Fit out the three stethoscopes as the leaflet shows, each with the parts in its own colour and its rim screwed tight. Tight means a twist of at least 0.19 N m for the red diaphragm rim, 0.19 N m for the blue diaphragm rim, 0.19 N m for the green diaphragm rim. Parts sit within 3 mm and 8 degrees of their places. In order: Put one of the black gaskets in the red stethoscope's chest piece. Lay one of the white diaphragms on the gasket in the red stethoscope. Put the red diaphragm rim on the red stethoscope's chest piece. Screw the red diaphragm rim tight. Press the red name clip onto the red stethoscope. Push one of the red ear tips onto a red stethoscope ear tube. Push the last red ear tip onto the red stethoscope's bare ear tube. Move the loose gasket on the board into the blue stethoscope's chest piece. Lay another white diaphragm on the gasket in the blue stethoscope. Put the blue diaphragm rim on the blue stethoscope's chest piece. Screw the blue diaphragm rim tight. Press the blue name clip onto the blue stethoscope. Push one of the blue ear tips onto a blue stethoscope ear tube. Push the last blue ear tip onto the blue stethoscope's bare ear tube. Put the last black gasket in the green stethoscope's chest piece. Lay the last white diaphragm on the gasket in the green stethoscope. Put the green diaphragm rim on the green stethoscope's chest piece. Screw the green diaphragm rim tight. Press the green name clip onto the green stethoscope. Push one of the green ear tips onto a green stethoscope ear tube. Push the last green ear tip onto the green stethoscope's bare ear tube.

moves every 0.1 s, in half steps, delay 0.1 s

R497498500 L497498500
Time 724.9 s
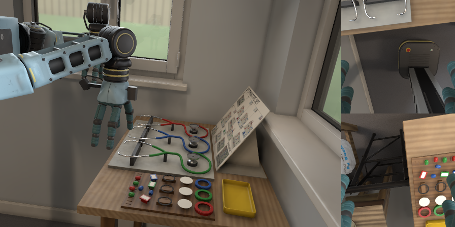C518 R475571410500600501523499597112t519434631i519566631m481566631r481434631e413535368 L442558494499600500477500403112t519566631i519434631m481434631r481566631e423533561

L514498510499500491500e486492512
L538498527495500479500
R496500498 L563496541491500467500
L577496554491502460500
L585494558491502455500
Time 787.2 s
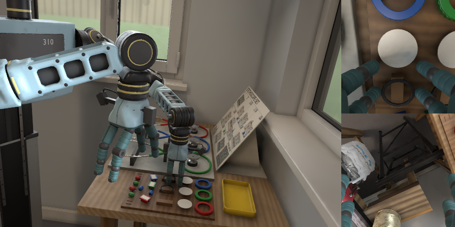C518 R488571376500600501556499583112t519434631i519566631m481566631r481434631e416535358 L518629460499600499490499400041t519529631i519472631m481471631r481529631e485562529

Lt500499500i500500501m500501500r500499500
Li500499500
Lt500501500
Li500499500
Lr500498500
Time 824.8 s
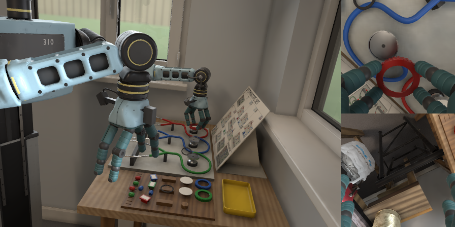C518 R488571376500600501556499583112t519434631i519566631m481566631r481434631e416535358 L540610547500600500429500570038t519527631i519473631m481472631r481527631e464556558

L504502600502446499500i500505498e508500497
L506502599502446499500r501495499
L504508600502448499500
L503514598503450500500t500502501i500497501m500497501r500503501
L501522585503458500500i500496502
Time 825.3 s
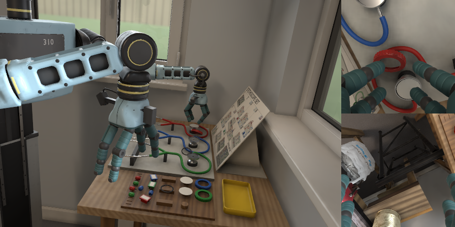C518 R488571376500600501556499583112t519434631i519566631m481566631r481434631e416535358 L541611566500600499409500541031t519524630i519477629m481477630r481523630e465555558

L501526568503468500500
L498520543502480499500
hold
hold
hold
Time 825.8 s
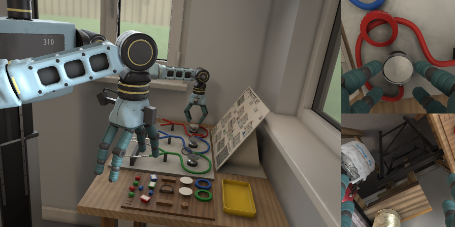C518 R489571376500600501556499583112t519434631i519566631m481566631r481434631e416535358 L542615577499600500403499524038t519527631i519473631m481473631r481527631e469553557

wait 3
L498498497
L497498495
hold
hold
L496498498
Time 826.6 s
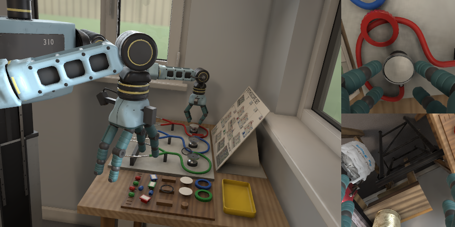C518 R488571376500600501556499583112t519434631i519566631m481566631r481434631e416535358 L542616577500600500403499523038t519527631i519473631m481473631r481527631e469553557

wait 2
L501496487494498502500t500510500i500490500m500490500r500510500
L504496475488494504500
L511492456477488506500
L515490445471484508500
L514490446473486507500
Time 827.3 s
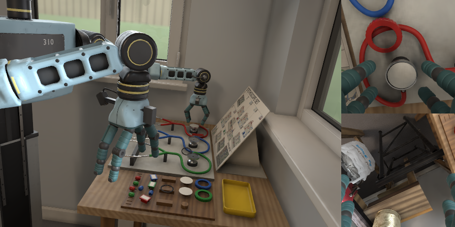C518 R488571376500600501556499583112t519434631i519566631m481566631r481434631e416535358 L543615573498600495402499521055t519536631i519465631m481465631r481535631e471553555

L509490454477488506500
L504492471485492503500
L499494484491496501500
hold
hold
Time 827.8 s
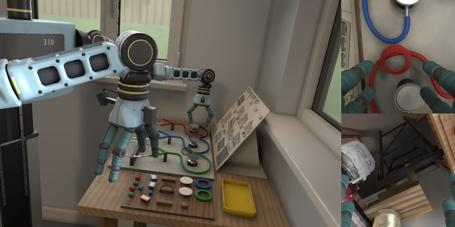C518 R488571376500600501556499583112t519434631i519566631m481566631r481434631e416535358 L546614565495598481401497514057t519536631i519463631m481464631r481536631e476552551

hold
L496502498497494500500i500501500m500501500r500499500
L496506498496488498500t500496500i500506500m500506500r500494500
L496512498490480497500t500497500i500503500m500503500r500497500
L494518499489474495500t500496500i500505500m500505500r500495500
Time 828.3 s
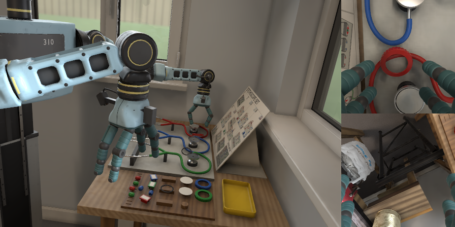C518 R488571376500600501556499583112t519434631i519566631m481566631r481434631e416535358 L546615565496598478401498510053t519535631i519466631m481466631r481534631e476552551

L494522499488470496500t500499500i500500499m500499500r500501500
L495524496488470496500i500499500m500499500r500501500
L495528493488474496500t500501500i500499500m500499500
L494532492490480497500
L496532491493486497500
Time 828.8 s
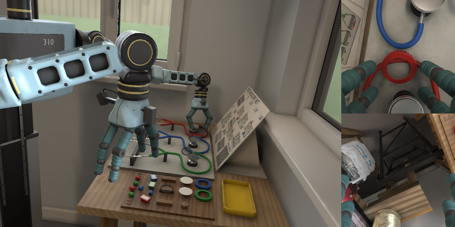C518 R488571376500600501556499583112t519434631i519566631m481566631r481434631e416535358 L546620564503595470400500492051t519533631i519467631m481467631r481533631e474555551

L496528491
hold
L497508495
hold
hold
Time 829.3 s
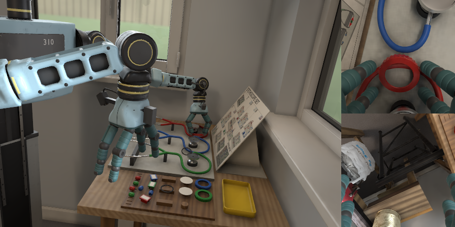C518 R488571376500600501556499583112t519434631i519566631m481566631r481434631e416535358 L546624563505595468401501487051t519534631i519467631m481467631r481534631e474557550

hold
L495504496500502503500
L495510493497502507500
L494512492
L495510493499502506500
L495508493
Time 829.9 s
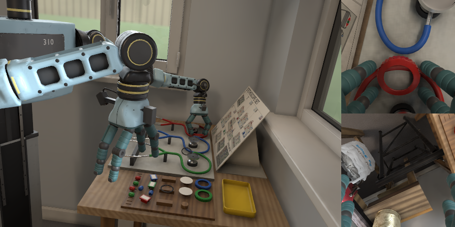C518 R488571376500600501556499583112t519434631i519566631m481566631r481434631e416535358 L546626562503594467401498488051t519534631i519467631m481467631r481534631e477556548

hold
hold
hold
hold
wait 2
Lt500495500i500505500m500505500r500495500
